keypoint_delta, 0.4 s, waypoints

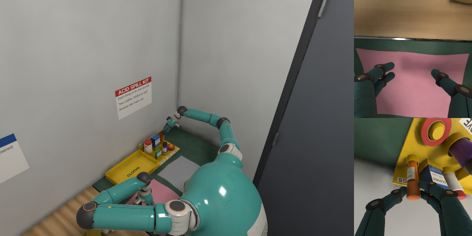R -69 990 1335, -57 82 7, -14 -1 -99, 20, tips 0 -20 146, 12 18 146, -12 18 147. L -129 1062 717, 2 100 -2, -78 2 62, 76, tips 0 47 145, 12 -46 146, -12 -46 146. Base. Camera 1117, 2 55 84, 100 -3 0

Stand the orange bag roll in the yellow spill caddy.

R500504500498501485502501515t500506498i500496499m500494498 L500500500497500503504500497t500500500i500501500m500501500
